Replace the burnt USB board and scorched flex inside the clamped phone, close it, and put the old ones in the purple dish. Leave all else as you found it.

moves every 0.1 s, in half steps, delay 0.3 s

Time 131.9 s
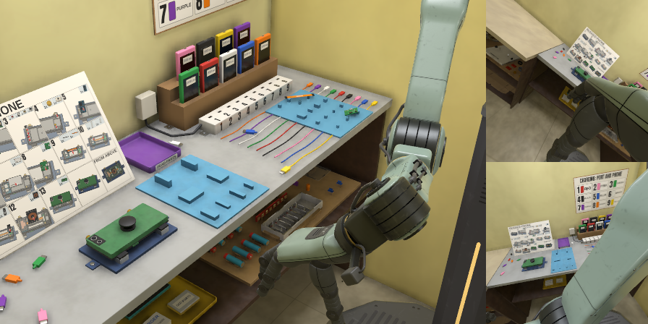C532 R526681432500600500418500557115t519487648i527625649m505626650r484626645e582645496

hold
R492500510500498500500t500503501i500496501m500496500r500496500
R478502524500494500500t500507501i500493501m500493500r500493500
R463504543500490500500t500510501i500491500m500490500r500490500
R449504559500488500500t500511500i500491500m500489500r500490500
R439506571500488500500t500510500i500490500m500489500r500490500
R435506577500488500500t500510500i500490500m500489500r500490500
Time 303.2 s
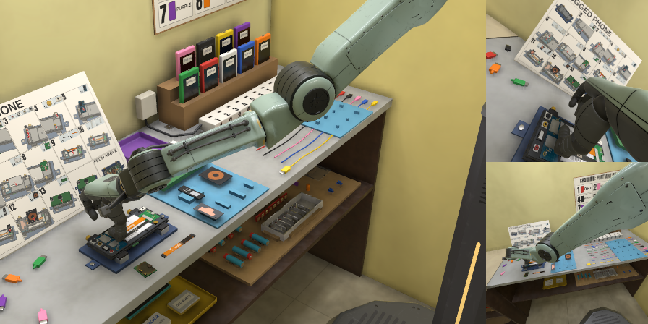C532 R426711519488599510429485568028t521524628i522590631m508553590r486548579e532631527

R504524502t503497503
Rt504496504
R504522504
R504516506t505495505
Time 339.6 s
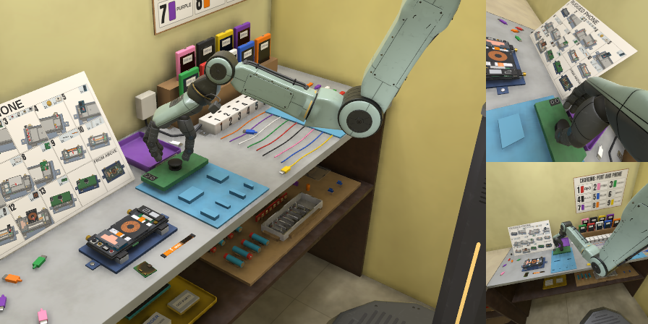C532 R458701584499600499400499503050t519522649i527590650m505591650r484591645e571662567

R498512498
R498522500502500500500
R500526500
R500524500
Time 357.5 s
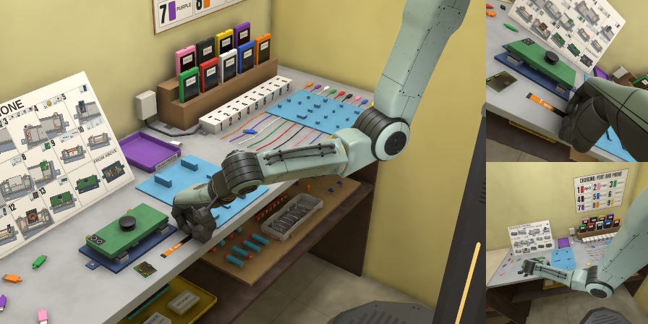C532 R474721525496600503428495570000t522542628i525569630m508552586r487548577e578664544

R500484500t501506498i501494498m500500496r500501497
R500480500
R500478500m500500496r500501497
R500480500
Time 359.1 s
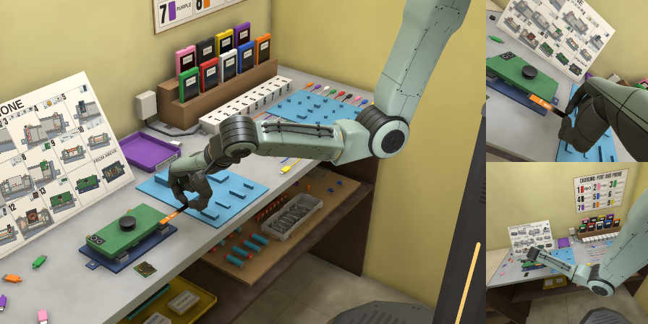C532 R470707541497600503426496567000t522542629i525568631m508554576r486552567e579665550

R477500600502494502500
R477498600
R477498598500496500500
R477500598500496500500
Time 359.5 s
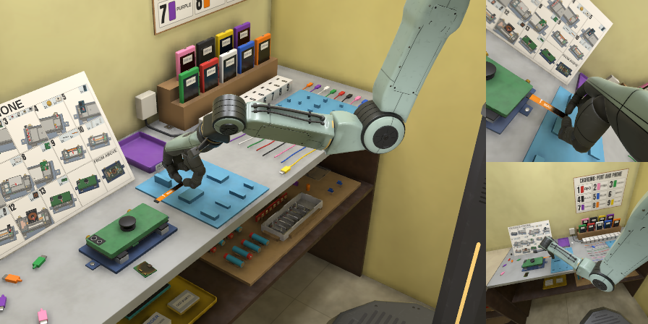C532 R465707563497600503423496564000t522542629i525568631m508554576r486552567e577665556

R475500598502496500500
R471500598502496502500
R467500596502496502500
R459500593502496500500
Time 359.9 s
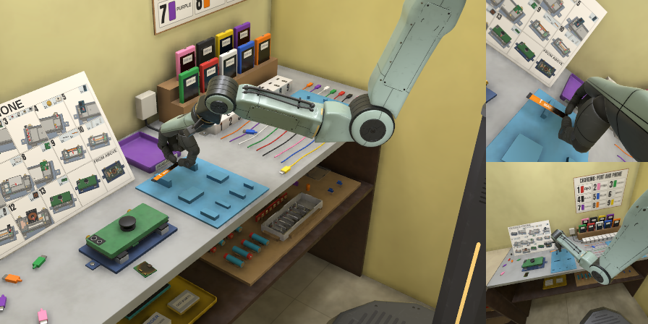C532 R460707586497600503421496561000t522542629i525568631m508554576r486552567e572663562

R453500587502496500500
R451504579
R455508567500496502500
R471516544
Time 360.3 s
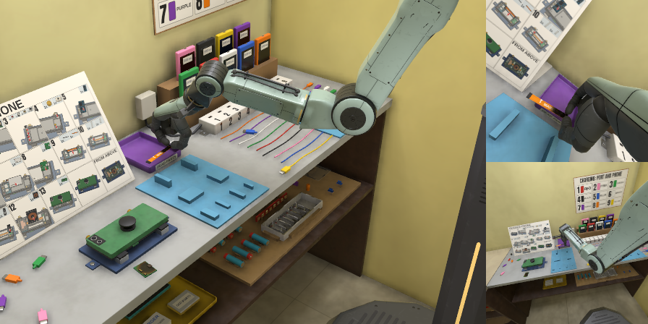C532 R452707607498600503419496558000t522542629i525568631m508554576r486552567e562658570

R486522522
R494516506
hold
hold
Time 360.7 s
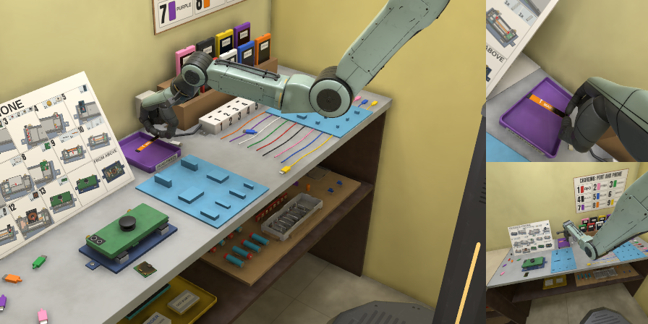C532 R444710620498600503418496556000t522542629i525568631m508554576r486552567e554653576

hold
R500518500500498498500
R500536500
R500540502
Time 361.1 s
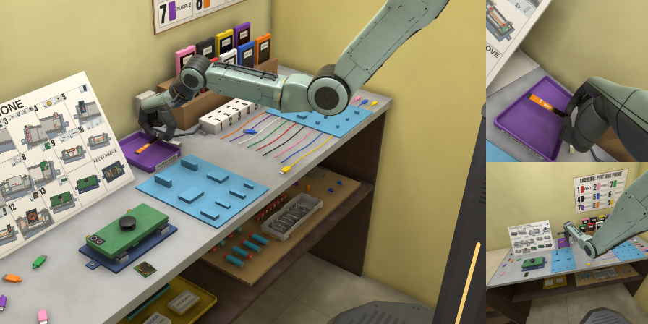C532 R443711620497600503418496557000t522542629i525568631m508554576r486552567e554653576

R500532502t500505498i501496498
R500518500t500502499i500499499
Rt500499500i500501500
hold
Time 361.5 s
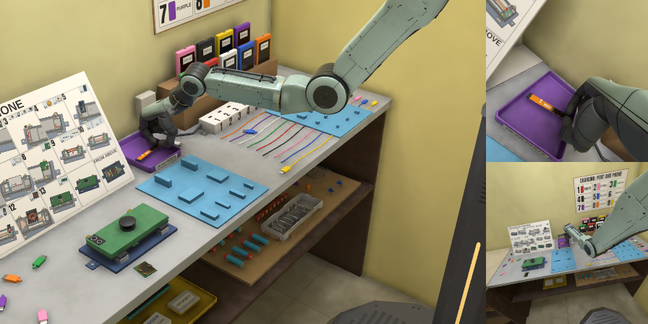C532 R443719621498600503417497556000t522542629i525568631m508554576r486552567e552652577

Rt500498500i500501500
Rt500498500i500502500
Rt500497500i499503500
hold
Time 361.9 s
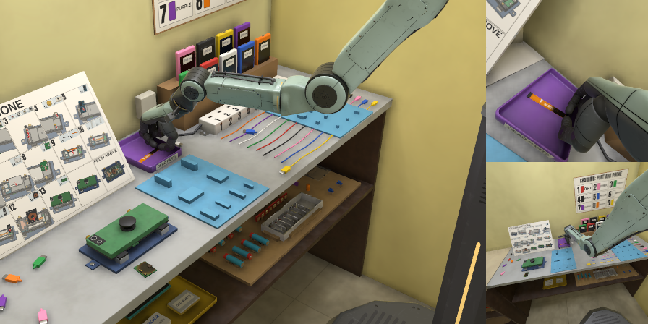C532 R443720621498600503417496556001t522541629i525569631m508554576r486552567e552652577

hold
hold
hold
R500496500
R500490500
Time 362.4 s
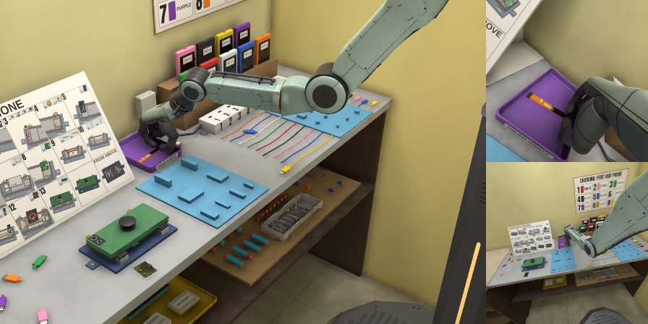C532 R443720620498600503417496556005t522538629i524571631m508554576r486552567e552652577

R500480500t500501500i500501500m500499505r500498504
R500472500m500500507r500499506
R500462500m500500507r500499506
R500458500t500501500m500500507r500499507
R500472500m500500503
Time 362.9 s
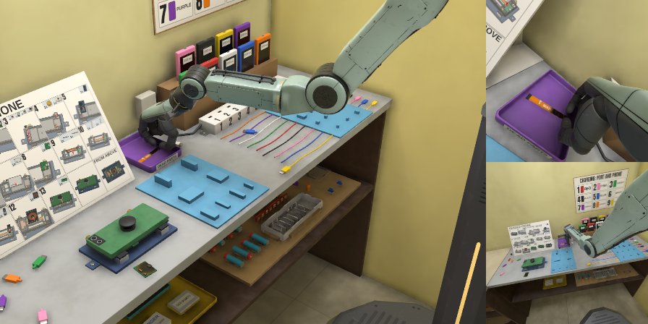C532 R443717620498600503417496556005t522539629i524572631m508553579r486551569e553653576

Rm500500503r501498505
Rm500500502
Rm500499503
R500496500i500501500m500500502r500500501
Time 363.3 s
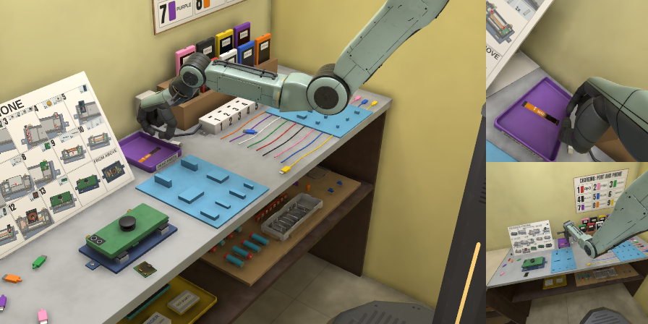C532 R443710620498600503417496556004t522540629i524573631m508553586r486550577e553653576

R502482494498502500500m500500502
R504468482498504500500
R509470454500504500500
R517478424500506500500
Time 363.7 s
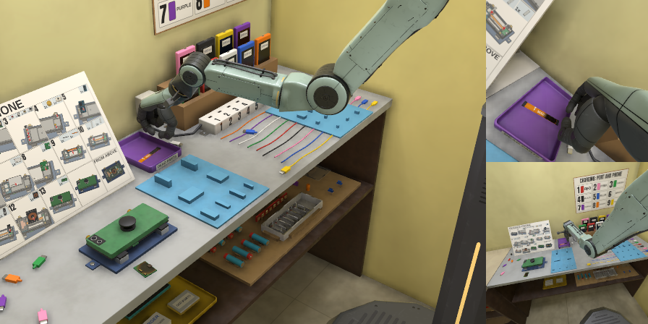C532 R443709620498600503417496556004t522540629i524573631m508553589r487548579e553653576

R521488404500506498500
R521496398500506498500
R521502396500506498500
R521502396500506500500
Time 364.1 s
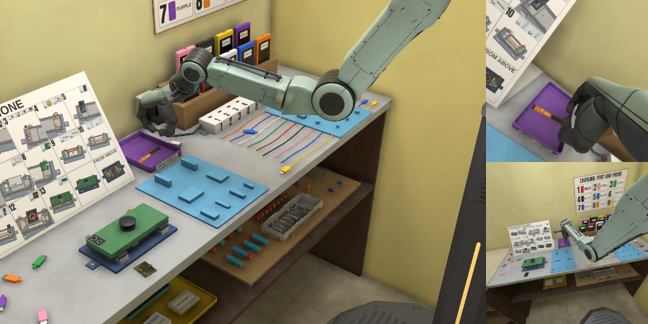C532 R446703608497600503420496559004t522540629i524574631m508553590r487549580e558657569

R519500394500506500500
R515502394498506498500
R509502394498506498500
R505502394500506498500
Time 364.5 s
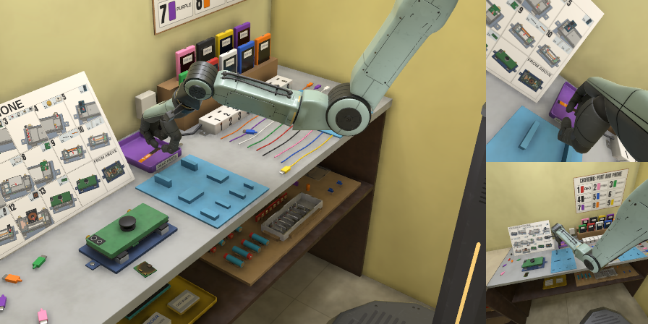C532 R451703585497600503423496563004t522540629i524574631m508553590r487549580e564660560

R501500394500506498500
R501500394498506500500
R501500394498506500500
R501500394498506500500
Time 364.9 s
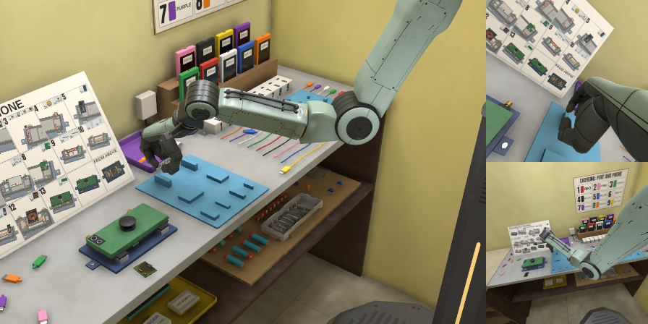C532 R453703561498600503426496567004t522540629i524574631m508553590r487549580e563660552

R501500396498504498500
R501500396500504498500
R501500394500506500500
R503500394498506500500
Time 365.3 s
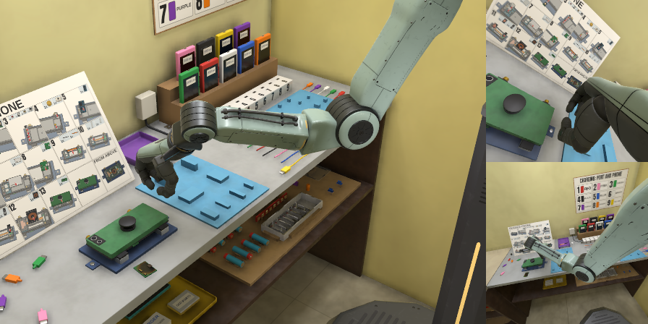C532 R453703537498600503429496571004t522540629i524574631m508553590r487549580e559657542

R503504396498506500500
R503512402500506500500
R501532420500506500500
R499552446498506500500
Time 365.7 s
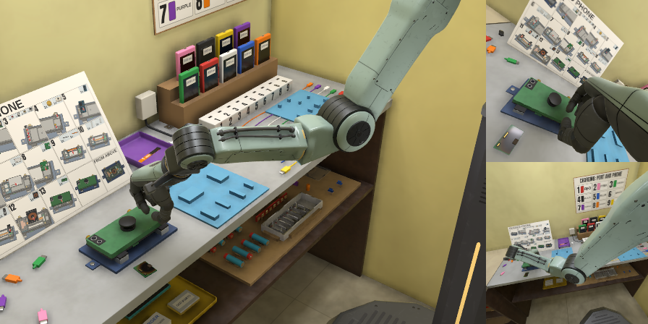C532 R453703516498600503432497573004t522540629i524574631m508553590r487549580e555652533

R500552474
R500540494498502500500
R500522502
hold
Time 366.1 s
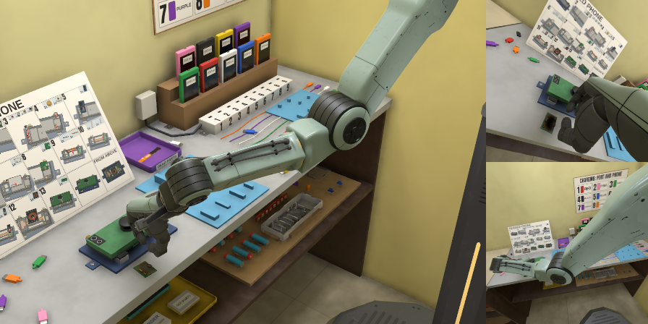C532 R453711498498600503436496577004t522540629i524574631m508553590r487549580e549644522

hold
hold
R502508500
R504514500
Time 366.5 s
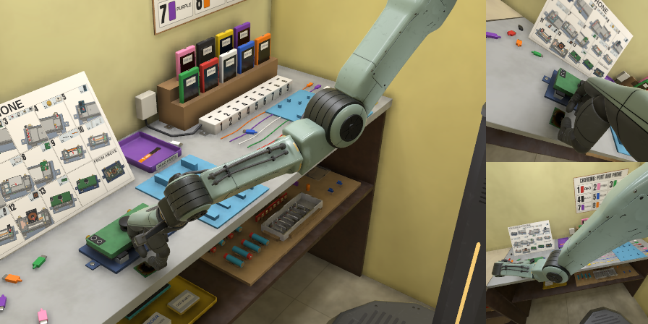C532 R453716498498600503437497577004t522540629i524574631m508553590r487549580e548643521

R502514500
R500512500
R500510500
R500510500
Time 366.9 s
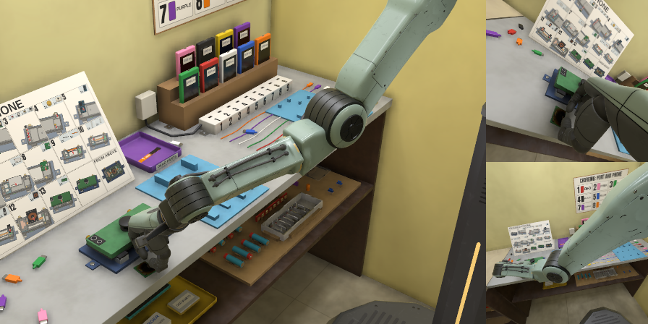C532 R454718498498600503437497577004t522540629i524574631m508553590r487549580e548643521

hold
R500506502
hold
Rt500503500i500496500
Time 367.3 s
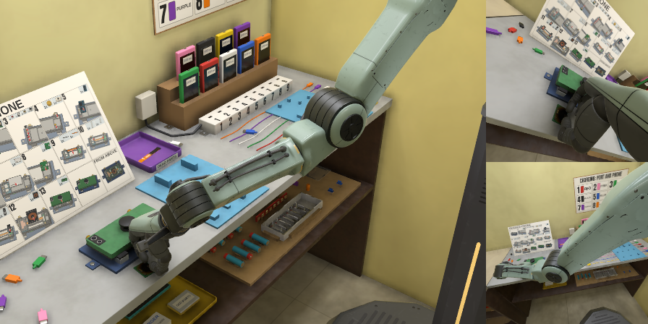C532 R454720497497600503437496577004t522540629i524574631m508553590r487549580e547642520

Rt500505500i501495500
Ri501495500
Rt500504500i501495500
Rt500503500i500495500
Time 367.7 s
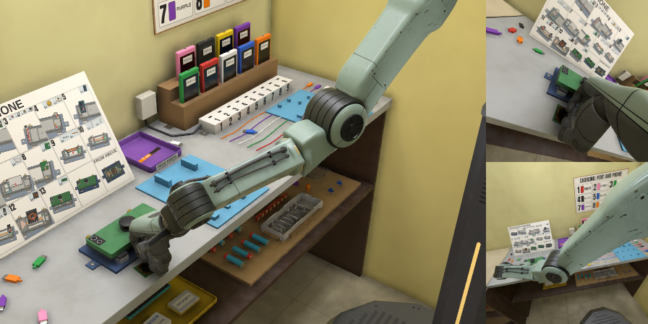C532 R454720497497600503437496577003t522540629i524573631m508553590r487549580e548642520

Rt500498500i500495500
Rt500501499i500499499m500500499
Rt501504497i501497497m500500497r500500497
Rt501507496i501496497m500499496r500500496
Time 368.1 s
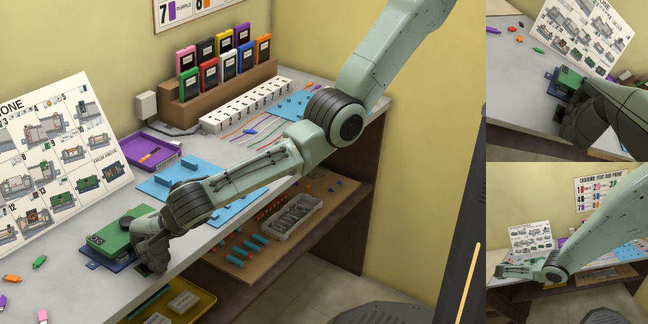C532 R454720498498600503437496577000t522544630i525567631m508553590r487549580e547642521

Rt501506497m500500496
Rt501506497m500500496r500500497
Rm500500496r500500497
R500498500m500500496r500500497
